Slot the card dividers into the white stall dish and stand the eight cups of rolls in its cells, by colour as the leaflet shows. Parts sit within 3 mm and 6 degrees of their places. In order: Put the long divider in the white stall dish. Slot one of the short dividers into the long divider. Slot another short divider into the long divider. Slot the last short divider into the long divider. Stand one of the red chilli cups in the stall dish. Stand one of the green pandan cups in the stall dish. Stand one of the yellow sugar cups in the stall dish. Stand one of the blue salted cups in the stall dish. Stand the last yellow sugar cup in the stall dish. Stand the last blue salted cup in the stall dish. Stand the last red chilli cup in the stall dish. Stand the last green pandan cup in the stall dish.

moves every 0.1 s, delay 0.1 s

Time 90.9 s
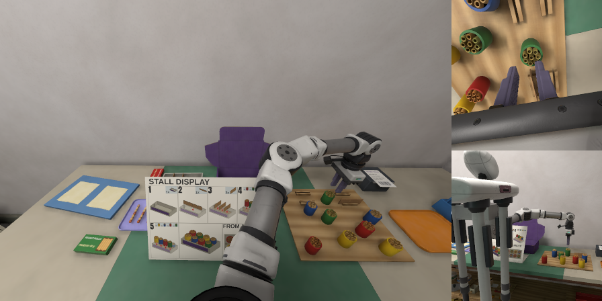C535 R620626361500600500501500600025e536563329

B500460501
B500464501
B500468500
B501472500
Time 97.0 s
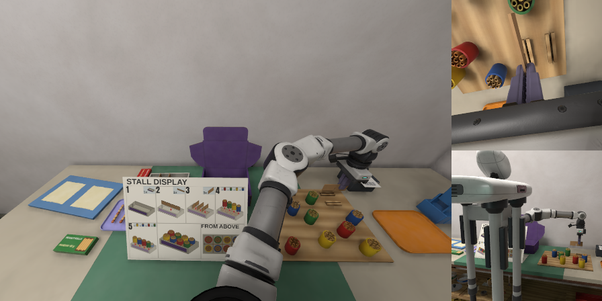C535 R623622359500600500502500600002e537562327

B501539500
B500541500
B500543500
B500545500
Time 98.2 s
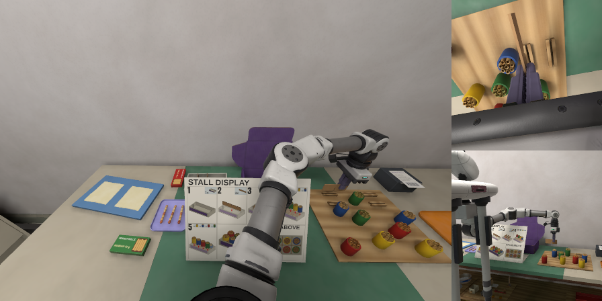C535 R623622359500600500502500600002e537562327

B500530500
B500526500
B500521500
B500517500
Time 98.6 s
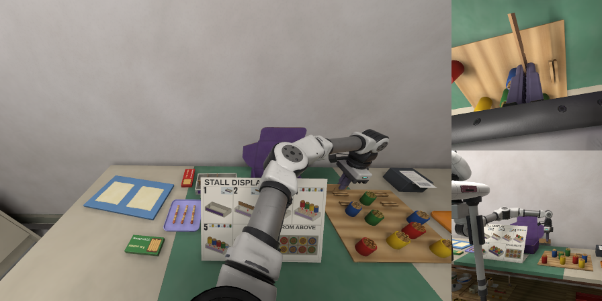C535 R623622359500600500502500600002e538562327

B500512500
B500507500
hold
hold
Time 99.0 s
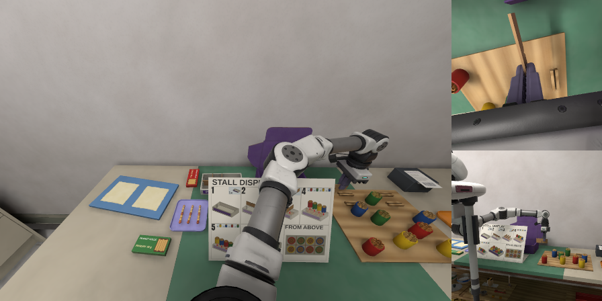C535 R623622360500600500502500600002e539562327

hold
hold
hold
R493500501500503500500
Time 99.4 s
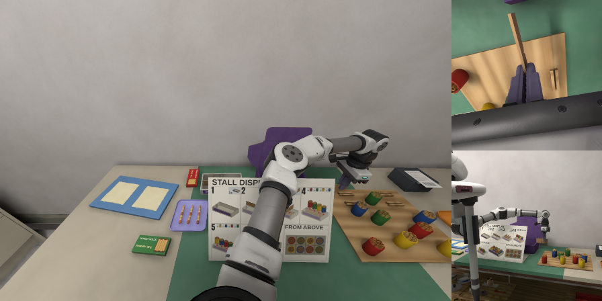C535 R623622359500600500502500600002e539562327

R485500503500506500500
R472500506500510500500
R461500508500514500500
R452499510499518500500
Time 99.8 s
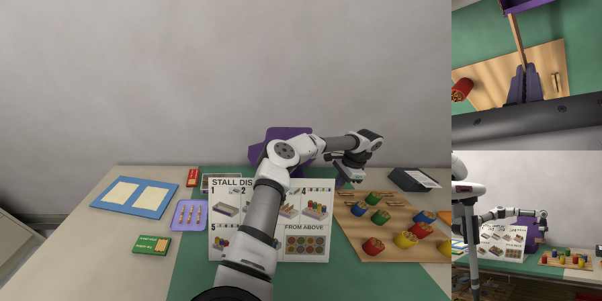C535 R615623361500600501512499599002e528560332

R447499511499520500500
R445500512499521500500
R445500512499521500500
R446500512499521500500
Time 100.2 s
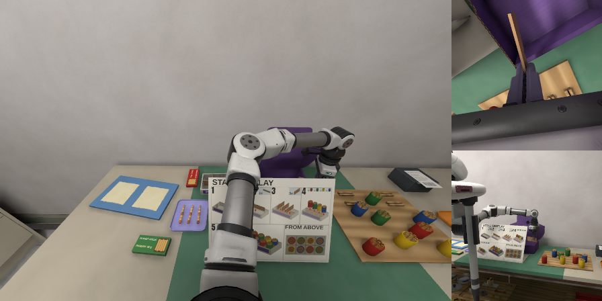C535 R593622366501600500540500592002e506558336

R446500511500521500500
R446500511500521500500
R445500511500520501500
R446500512499520501500
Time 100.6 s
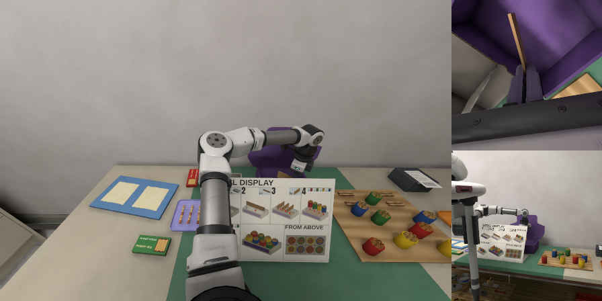C535 R571623371501600500566499575002e486558335

R446500512499521500500
R445501512500521500500
R445500511500521500500
R446500511500521500500
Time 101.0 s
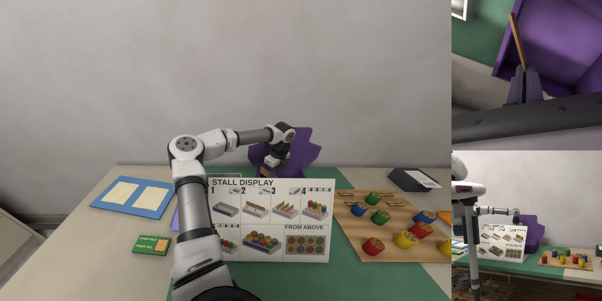C535 R548623376500600500585499553002e468559331

R446500512500521500500
R446501512500520500500
R447500512500520501500
R450500511500519501500
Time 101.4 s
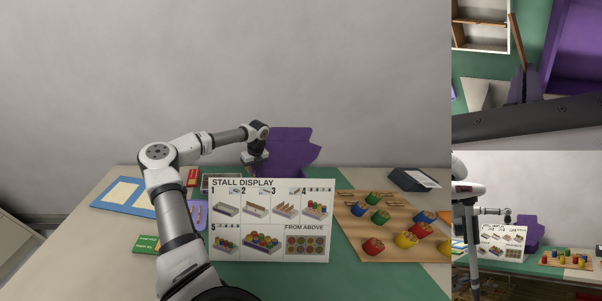C535 R526623381501600500597499526002e454561324

R455500510500517500500
R467500507500513500500
R478500505500509500500
R490500502
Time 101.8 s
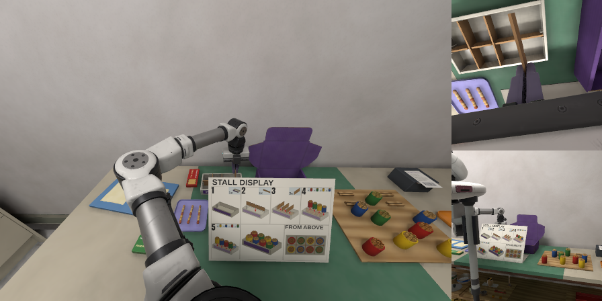C535 R509623385501600500600499504002e447563320

hold
hold
hold
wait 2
R501500500
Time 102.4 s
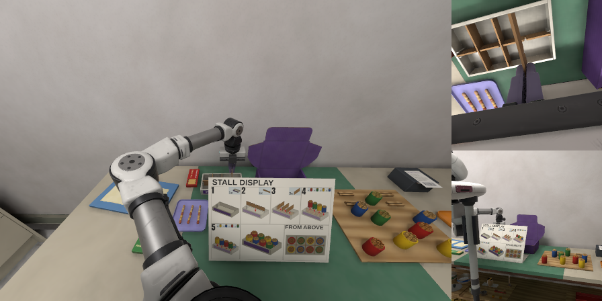C535 R507623385500600500600500502002e446563320

hold
hold
hold
R500506500502501500500
R500514500505501501500
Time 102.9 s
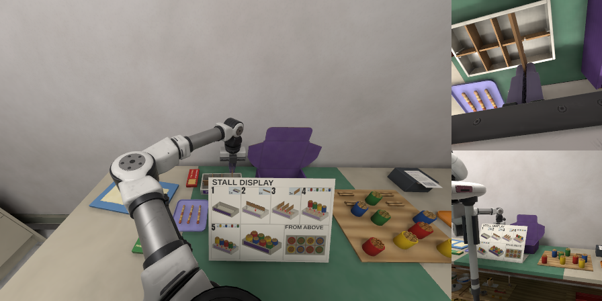C535 R508623385500600501600500501002e446563320

R501524499506500501500
R501528499506500500500
R501526500505500499500
R500519500505500500500
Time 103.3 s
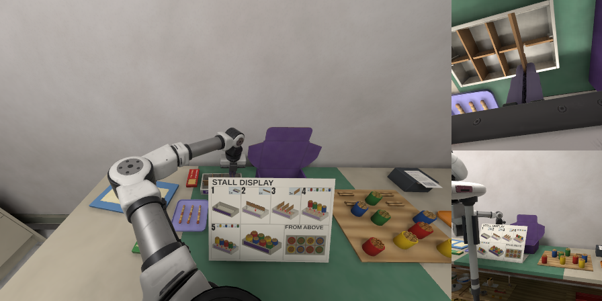C535 R508634385500600509600500501002e443567318

R500510500504500500500
hold
hold
hold
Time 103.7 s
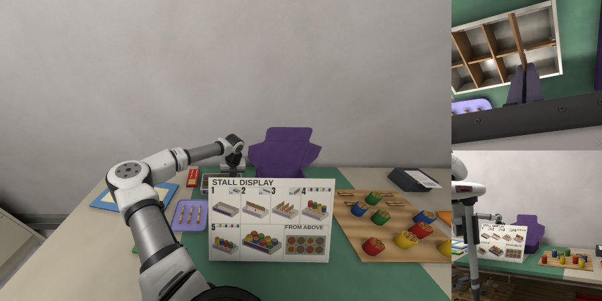C535 R508637385500599512600500501002e442568318

R500501500
R501503500499500500500
R501504500
R500505500
R500504499
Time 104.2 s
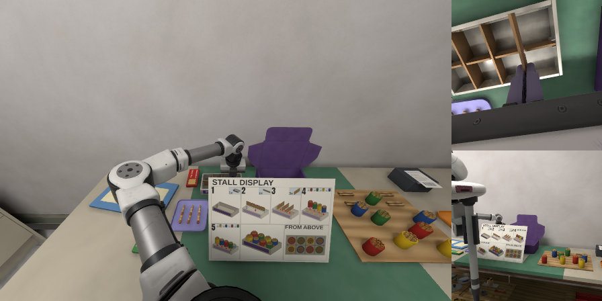C535 R508638385500599511600500501002e443569318

R500504499
R500504498
R500503498
R500502498
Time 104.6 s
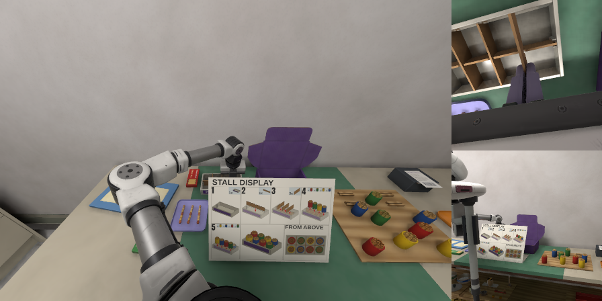C535 R508639385500599512600500501002e442569318

R500502499499500500500
R500503499498500500500
R500504499496500500500
R500504499494500500500
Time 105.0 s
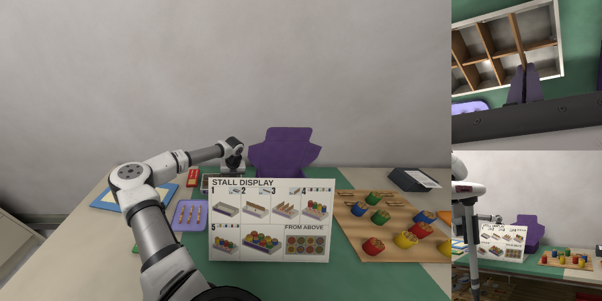C535 R508640385500600509600500501002e443570319

R500505500493500500500
R500505501494500500500
R500506501495500500500
R500505501
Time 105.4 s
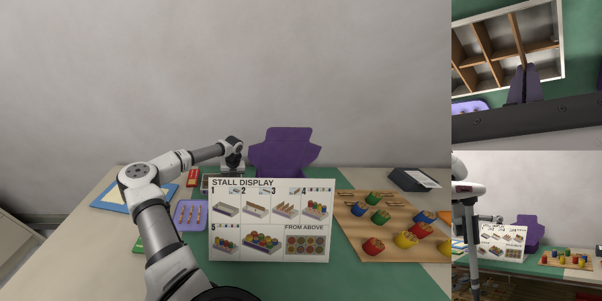C535 R508642385500600501600500501002e446572321

R500506501
R500506501
R500506500
R500505500
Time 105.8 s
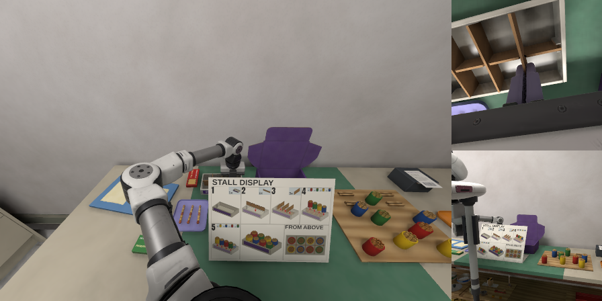C535 R508645385500600500600500501002e446573321

R500505500
R500505500
R500505500
R500505500
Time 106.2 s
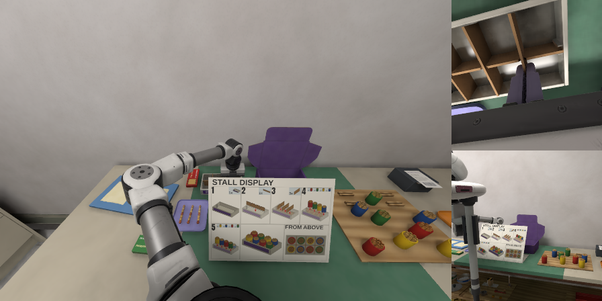C535 R508647385500600500600500501002e446574322

R500505500
R500504500
hold
hold
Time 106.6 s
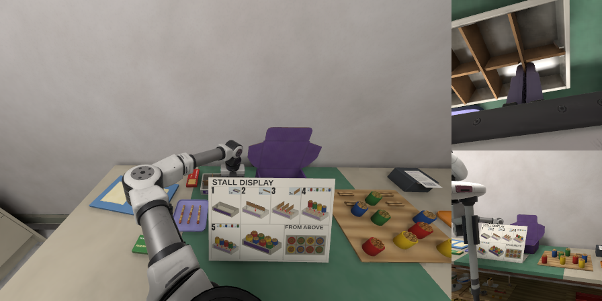C535 R508648385500600501600500501002e446575322

R500501500499500500512
hold
hold
hold
hold
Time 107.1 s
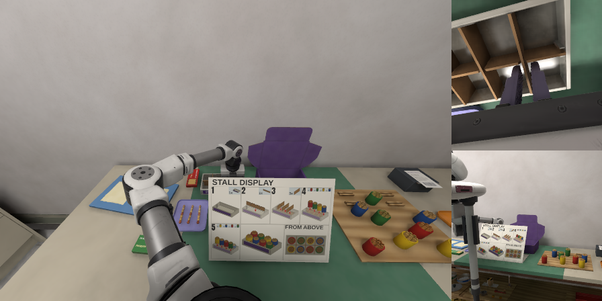C535 R508648385500600500600500501014e446575322

hold
R500493500
R500484500
R499470500
R499459500
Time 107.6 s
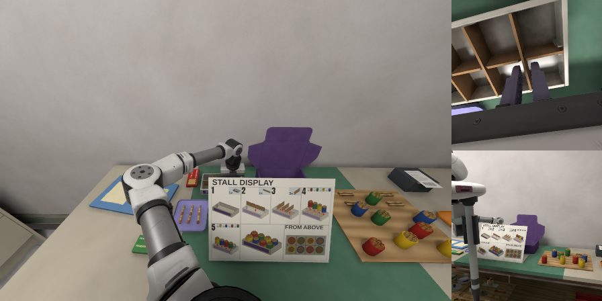C535 R508644385500600500600500501014e446572321

R499449500
R500445499
R500443498
R500444497
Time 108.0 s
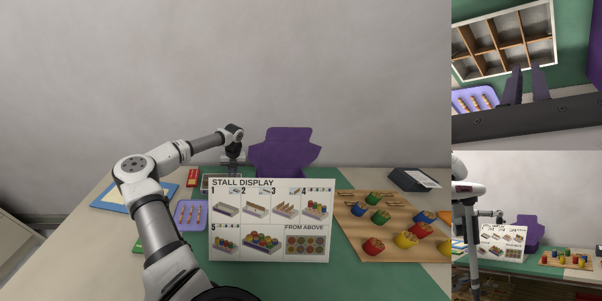C535 R508623385500600500600500501014e446561319

R501444494
R502445491
R503445487
R503447482500499500503
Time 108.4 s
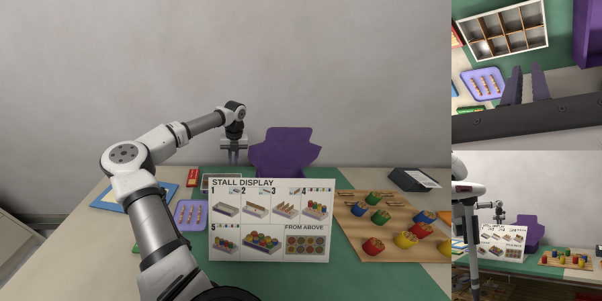C535 R509600382500600500600500501014e447550316

R505452473500495500500
R507460465499490500505e496472481
R510473456499487500500e491483482
R512486449499485500503e486495484
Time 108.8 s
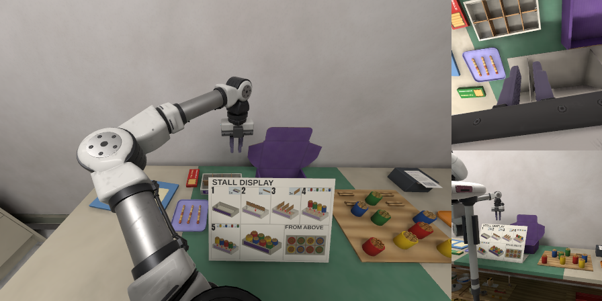C535 R511581369500600500599500510019e445540309

R512495446500485500500e485497483
R512499445500485500503e486497483
R513500443499485500500e488498485
R513501443499484500503e489505491
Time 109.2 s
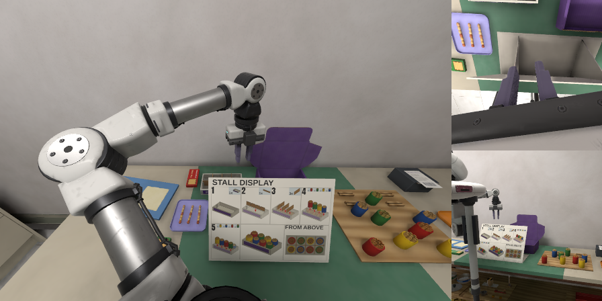C535 R516579347500600501595500531025e439539302

R513500444499484500500e492501491
R515500446499485499503e496498493
R523500450499485499500e505499505
R533501456499485500500e517497518
